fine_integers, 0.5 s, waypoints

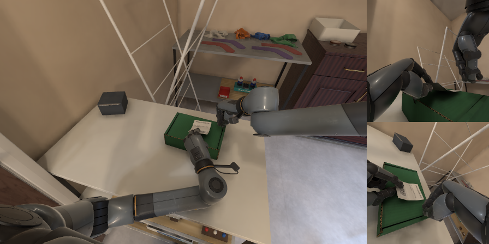R 612 13 923, 6 5 -100, 71 70 8, 0, tips 16 38 123, 24 49 124, 6 50 124, -13 52 121. L 549 94 901, 89 20 -42, -20 -65 -74, 0, tips 16 -42 122, 24 -52 124, 6 -45 63, -14 -43 57. Base. Head 17 45. Camera 128 23 1383, 68 21 -70, 29 -96 0
61168,1317,92311,11918,28632,1143,0,1576,3774,12347,2360,4856,12422,560,4991,12411,-1300,5191,12134,54905,9369,90078,-20925,7845,-11981,0,1610,-4213,12185,2391,-5186,12422,560,-4507,6336,-1355,-4275,5656,0,0,0,2988,7818

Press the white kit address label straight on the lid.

61222,1525,92305,11895,28623,1141,0,1707,4095,12211,2376,5046,12436,560,4964,12402,-1302,5224,12134,54829,9649,89839,-20956,7840,-11856,0,1823,-4970,11906,2392,-4532,12153,560,-4509,6328,-1350,-4288,5726,0,0,0,2986,7818
